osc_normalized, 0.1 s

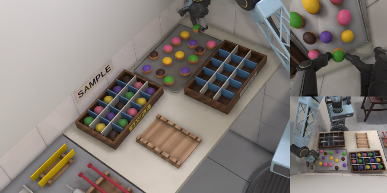R 744 -372 79, 6 -5 -100, 79 -61 7, 39, tips 0 -33 176, 30 111 168, 0 30 178, -30 111 168. Base. Camera 39 1065 1508, 39 -51 -77, -87 -48 -13

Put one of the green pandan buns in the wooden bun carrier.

[-0.003, 0.009, 0.049, 0.000, 0.000, 0.000, 0.68, 0.000, 0.000, 0.000, 0.000, 0.000, 0.000, 0.000, 0.000, 0.000, 0.000, 0.000, 0.000, 0.000, 0.000, 0.000]
